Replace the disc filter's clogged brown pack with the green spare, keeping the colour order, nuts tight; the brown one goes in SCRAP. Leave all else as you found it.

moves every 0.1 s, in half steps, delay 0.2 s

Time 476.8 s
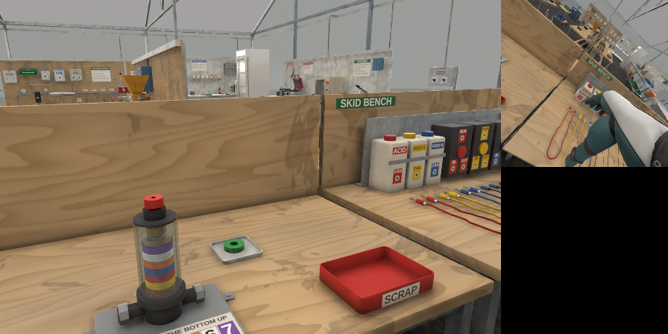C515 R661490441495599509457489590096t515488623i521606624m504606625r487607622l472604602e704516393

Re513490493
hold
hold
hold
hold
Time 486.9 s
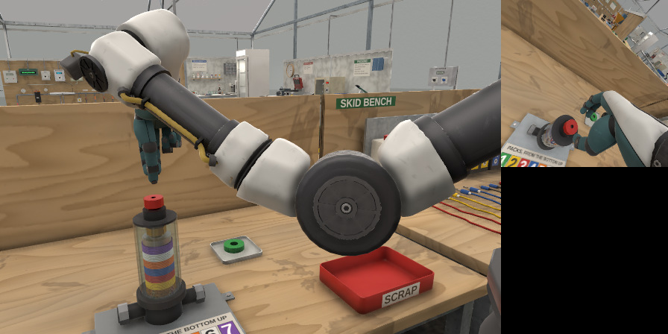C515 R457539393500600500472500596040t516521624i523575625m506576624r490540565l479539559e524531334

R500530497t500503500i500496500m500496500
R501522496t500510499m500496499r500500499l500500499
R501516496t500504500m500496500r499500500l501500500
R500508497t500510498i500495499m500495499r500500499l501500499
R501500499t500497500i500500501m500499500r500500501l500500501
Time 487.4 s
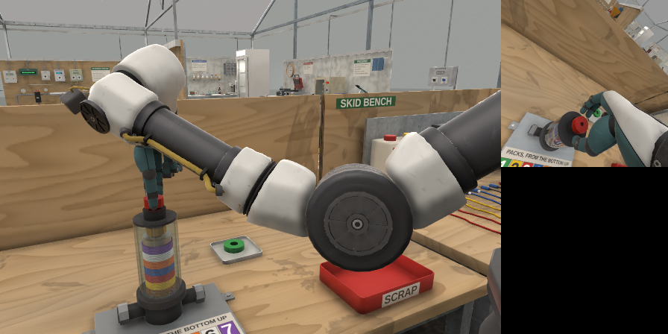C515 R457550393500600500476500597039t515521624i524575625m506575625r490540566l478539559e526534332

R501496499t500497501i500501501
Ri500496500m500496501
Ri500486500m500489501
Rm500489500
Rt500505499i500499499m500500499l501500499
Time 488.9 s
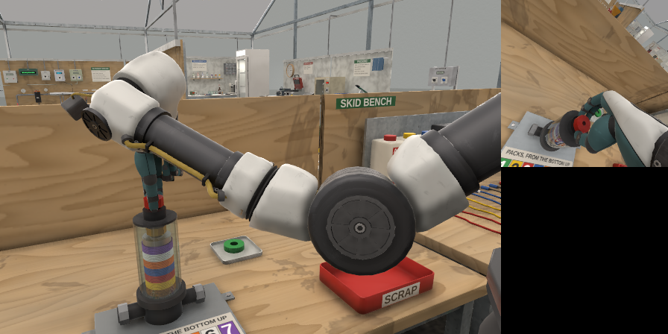C515 R457551393500600500476500597025t516526624i524566625m506566625r490540560l479539554e526535332

R501496496501448501500t502525492i498486496m500487495l500501498
R501496496500428500500r499501499
R501496496500414500500t502526491i498485495l500501499
R501496496500404500500t502529489i497483494m499485493r500501499
R503496497499402501500t503533487i497482494m499483493r500501499l500501499
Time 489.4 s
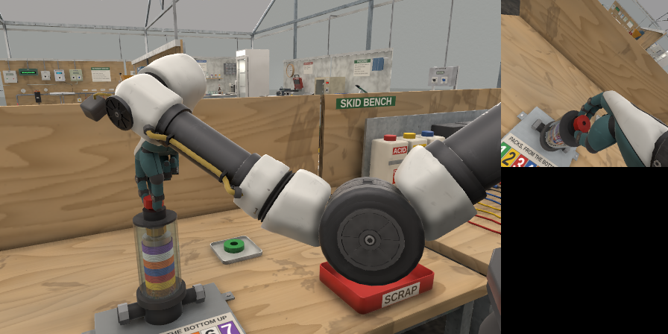C515 R457551393501600500437500578024t516527624i524566625m506566625r490541557l479540552e532540337

R503496497500400500500r500501499
R503496497500402500500r500501499
R503496497500402500500
R504496499499400499500
R504496499499402499500
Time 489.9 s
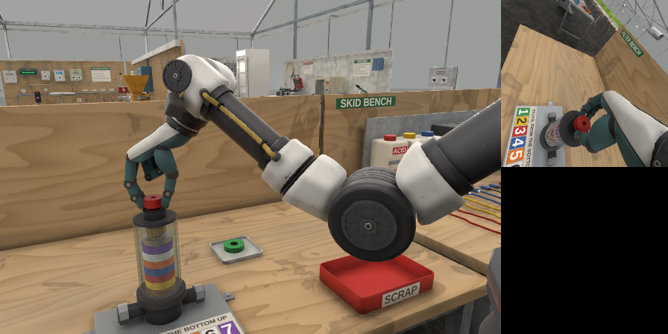C515 R457551393500600501400500509024t516527624i524566625m506566625r490542556l478542551e537539351

R504496499497408500500
R504496499499418501500
R504496499500436500500
R504496499501458499500
R504496499500480500500t501529489i498483494m500485493
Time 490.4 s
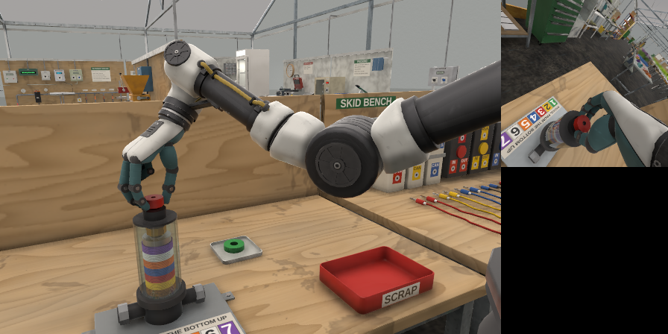C515 R457550393499600500427500431024t516527624i524566625m506566625r490543556l478542551e532523364

R504496499499494499500t502532487i497482493m500483492
Ri497482494
R504496499501500499500
hold
Rt502525492i498486496m500487495
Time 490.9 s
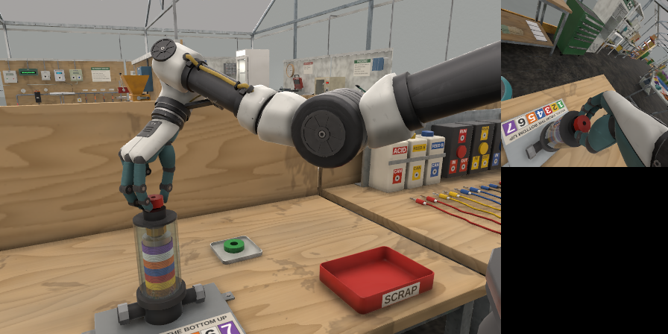C515 R457550393499600499442499418024t515527624i524566625m506566625r490543556l478542551e528516366

Rt500509498i499495499m500495499
Rt500499500i500501500m500501500
Rt500497500i500503500m500503500
Rt500495500i500504500m500504500
Rt500491500i499508500m500508500r500500503l500499504
Rt500494500m500508499r500499503l500499503
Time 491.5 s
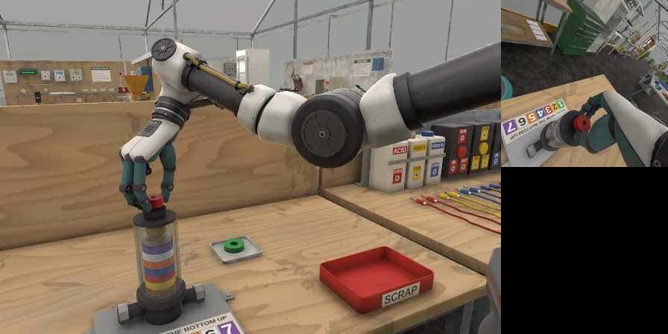C515 R457550393500600500442500418030t515525624i524569626m506570626r490543556l478542551e528516366

Ri500503499m500503499r500498507l501498505
R500496494500502500500m500499500r500499504l500500503
R499496496500516500500i500499500r500500504l500500503
R500494494500534500500r500500502l500500503
R501496496500560500500t500501500r500500502l500500502
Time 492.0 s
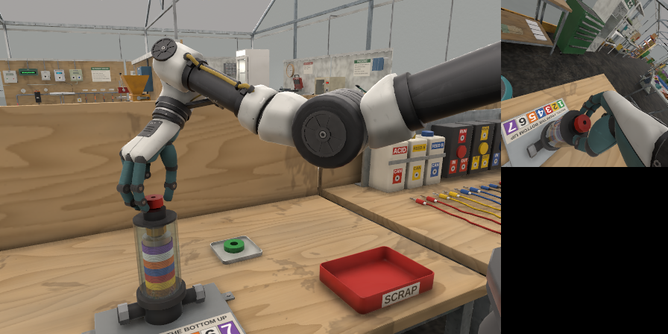C515 R457550393500600500439500421042t515518624i524575625m506575625r490541562l478540556e529518365

R503496497500582500500r500500502
R501498496500598500500l501500501
R501496493500608500500r500499502l501499501
R500496494500614500500
R500496494501614499500
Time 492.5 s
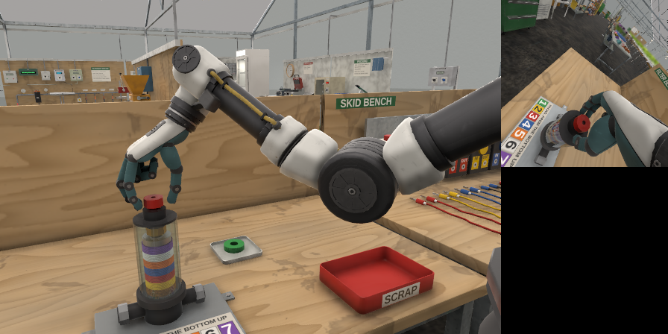C515 R457550393500600500401500484041t515519624i524575625m506575625r490541566l479540559e537536356

R499498496501614499500
R500498497501612499500
R500496497501612499500
R499496496501614499500
R499496496501614499500
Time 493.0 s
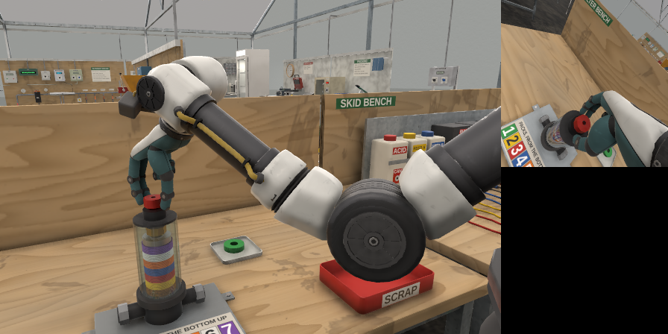C515 R457550393500600499428500570041t515519624i524575625m506575625r490540566l479539559e533541339

R499496496500610497500t500504500i500495500m500495500
R497496497500606497500
R499496499501596499500t500504500i500495500m500495500
R501496499501574499500t500503500i500495500m500495500
R503496497500546500500t500503500
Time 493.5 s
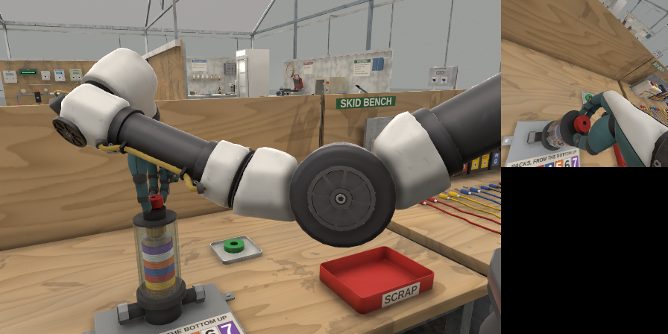C515 R456550392500600500527500596033t515522624i524570625m506570625r490540566l479539559e519524335

R501496496500508500500t500503500
R501496496500474500500t500504501i500499500m500500499
R503496494500442500500t501508498i499495498m500495498r500500499l500500499
R501496496500418500500t501518495i499489497m500490496r500500497l500500497
R503496497500400500500t501520493i498487496m500488496l501500497
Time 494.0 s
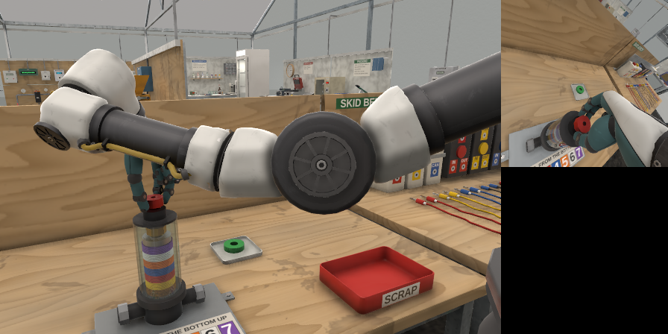C515 R456550393500600500526500596028t516525625i524568626m506568625r490540566l479539559e519524335

R503496497501390501500t500518495i499488497r500500497
R503496497501388501500t500517495m499490497r500500497l501501498
R503496497500386500500i499490497m499491497l500500498
R503496497500386500500t500515495m500492497r500500497l500500498
R501496499500386500500t499514496i498491497r500500497l500500498
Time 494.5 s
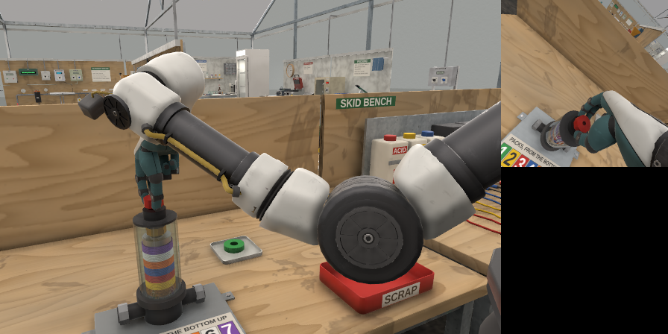C515 R457550393500600500444500583025t516526624i524567625m506567625r491540562l479540555e529538334

R501496499500386500500t499513497i498492498m500493498l500501498
R503494497500386500500t500515496i499492498r499501498l500501498
R504496499500386500500t500517496i499491498m500492498r499501498
R503496500497388500500m500492497l500501499
R503496500497394500500t500515496r500501499l500501499
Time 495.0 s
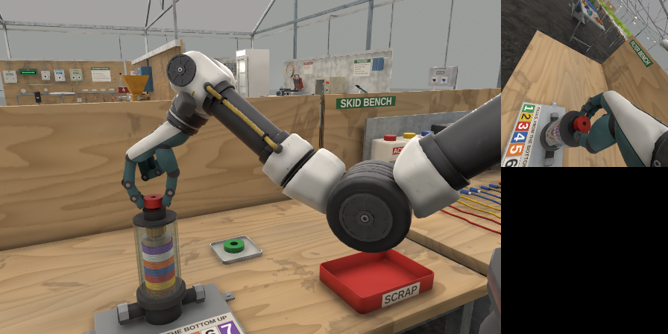C515 R457550393500600501401500483026t516526624i524566625m506566625r490541558l479541552e537536356

R501496499499404499500t500511497i499494498m500495498
R501496499499428499500t500504499i500498499m500498499
R501496499499454499500t500499500i500501500m500501500r500499500l500499501
R504494499500490500500t499497500i500503500m500504500
R503496497500524500500t499495500i500505500m500505500
